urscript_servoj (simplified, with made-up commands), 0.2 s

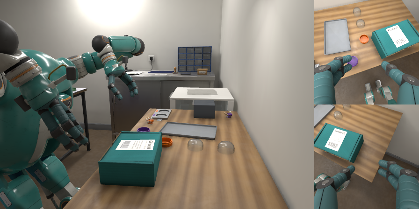R joints 51 121 -23 115 124 -52 80, 482 -351 184, 41 29 -86, 55 -84 -2, 55, tips 0 -36 146, 12 36 146, -12 35 147. L joints 123 64 -66 138 -98 88 -3, 422 67 188, 51 -16 -85, -29 -96 0, 69, tips 0 44 146, 12 -43 147, -12 -42 146. Torso joints 394. Base. Camera 772 -741 363, -26 93 -24, 96 26 -2
right: servoj([0.8889, 2.1183, -0.3999, 2.0139, 2.1643, -0.9037, 1.3905])
right: rq_move(144)
right: set_thumb([0.000, -0.036, 0.146])
right: set_index([0.012, 0.036, 0.146])
right: set_middle([-0.012, 0.035, 0.147])
left: servoj([2.1410, 1.1200, -1.1480, 2.4166, -1.7166, 1.5287, -0.0527])
left: rq_move(116)
left: set_thumb([0.000, 0.044, 0.146])
left: set_index([0.012, -0.043, 0.147])
left: set_middle([-0.012, -0.042, 0.146])
set_torso([0.394])
set_base([0.000, 0.000, 0.0000])

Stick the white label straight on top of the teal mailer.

right: servoj([0.9137, 2.1523, -0.4583, 2.0168, 2.1989, -0.8602, 1.3342])
left: servoj([2.1392, 1.1199, -1.1492, 2.4165, -1.7186, 1.5280, -0.0528])
left: rq_move(115)
left: set_middle([-0.012, -0.043, 0.146])
set_base([0.000, 0.000, -0.0002])
